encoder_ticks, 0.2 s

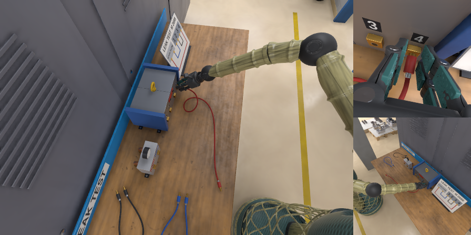R joints 117 51 19 76 -26 -6 149, 936 -624 82, 71 6 -70, 9 -100 0, 26. Torso joints 713. Base. Camera 669 45 1066, 20 -41 -89, -94 -33 -6
3379,2627,2269,2915,1747,1982,3746,26,713,0,0,2048

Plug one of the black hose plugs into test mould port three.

3378,2629,2271,2914,1746,1981,3744,32,713,0,0,2048
